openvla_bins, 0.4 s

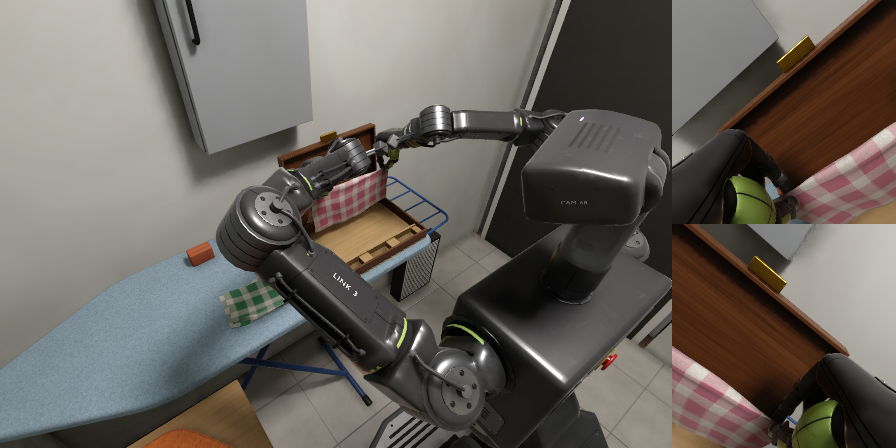R 128 -159 1009, -9 64 77, -57 -66 49, 0, tips 15 38 123, 17 50 124, 7 45 63, -11 43 56, -22 42 51. L -42 -76 921, -11 64 76, 57 67 -48, 0, tips 15 -40 123, 16 -55 124, 7 -45 63, -10 -43 56, -22 -42 51. Base. Camera 1626, -1 -74 -67

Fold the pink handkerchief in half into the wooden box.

111 127 156 145 119 138 0 128 128 128 128 128 128 128 128 128 128 128 128 128 128 128 112 128 156 147 119 135 0 128 128 128 128 128 128 128 128 128 128 128 128 128 128 128 128 128 128
